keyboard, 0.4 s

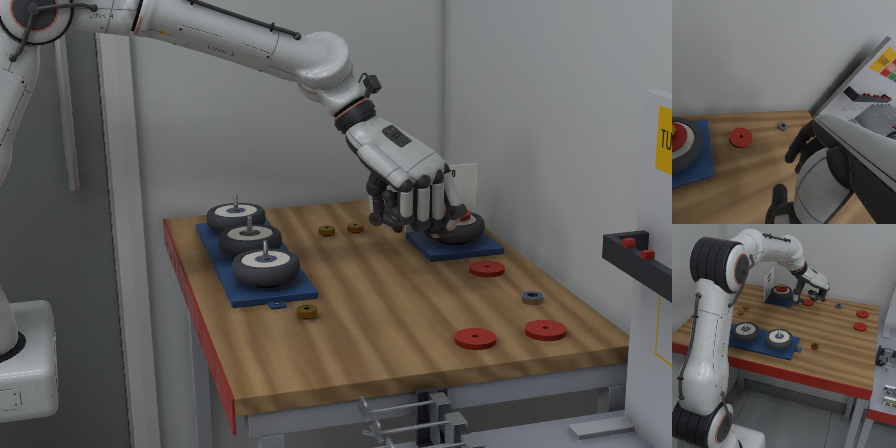R 109 512 1560, 4 99 10, 84 2 -54, 23, tips 24 35 154, 24 98 156, 9 62 105, -14 57 94, -30 55 85. Base. Camera 590, -1 30 95, 100 2 0

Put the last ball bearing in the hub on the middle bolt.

> d81 f21 s36 x1
